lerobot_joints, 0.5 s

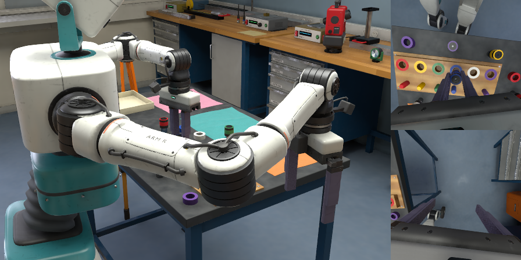R joints 87 59 -74 92 -92 103 -147, 485 -355 115, 0 0 -100, 0 -100 0, 128. L joints 88 45 -86 121 -90 93 -77, 373 157 58, 0 0 -100, -44 90 0, 31. Torso joints 353. Base. Camera -26 -1048 628, 32 86 -39, 93 -35 -2
{"right_j1.pos": 86.5, "right_j2.pos": 58.5, "right_j3.pos": -73.6, "right_j4.pos": 91.6, "right_j5.pos": -91.5, "right_j6.pos": 103.4, "right_j7.pos": -147.3, "right_grip.pos": 100, "left_j1.pos": 87.9, "left_j2.pos": 44.6, "left_j3.pos": -86.4, "left_j4.pos": 121.4, "left_j5.pos": -90.1, "left_j6.pos": 92.5, "left_j7.pos": -77.0, "left_grip.pos": 24, "t1.pos": 353.3, "forward.pos": 0.0, "left.pos": 0.0, "turn_left.pos": 0.0}

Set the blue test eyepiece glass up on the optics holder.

{"right_j1.pos": 86.5, "right_j2.pos": 58.5, "right_j3.pos": -73.6, "right_j4.pos": 91.6, "right_j5.pos": -91.5, "right_j6.pos": 103.4, "right_j7.pos": -147.3, "right_grip.pos": 100, "left_j1.pos": 87.1, "left_j2.pos": 44.6, "left_j3.pos": -87.0, "left_j4.pos": 121.1, "left_j5.pos": -91.3, "left_j6.pos": 91.8, "left_j7.pos": -77.3, "left_grip.pos": 20, "t1.pos": 353.3, "forward.pos": 0.0, "left.pos": 0.0, "turn_left.pos": 0.0}
